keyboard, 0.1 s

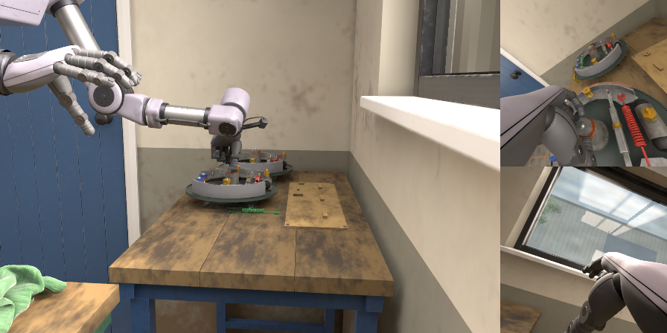R -213 36 698, 72 67 18, 69 -68 -25, 96, tips 15 -12 123, 26 105 124, 5 106 125, -16 106 122, -40 102 103. L -54 261 1289, -1 100 0, 25 0 -97, 20, tips 16 -22 108, 23 -71 109, 5 -43 74, -11 -40 66, -27 -38 59. Base. Camera 346, 0 19 98, 100 0 0

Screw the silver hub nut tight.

L> x6 thumb 0 -2 0 index 0 2 0
